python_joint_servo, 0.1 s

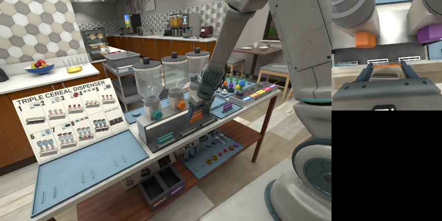R joints 0 25 -11 126 43 14 -55, 530 -57 114, 34 4 -94, 9 -100 -1, 79. Torso joints 526. Base. Camera 42 337 502, 78 -37 -50, -47 -88 -7
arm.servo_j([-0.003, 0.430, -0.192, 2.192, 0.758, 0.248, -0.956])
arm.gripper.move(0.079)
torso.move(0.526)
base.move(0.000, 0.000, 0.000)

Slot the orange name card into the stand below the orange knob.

arm.servo_j([-0.070, 0.474, -0.161, 2.189, 0.789, 0.186, -0.902])
arm.gripper.move(0.071)
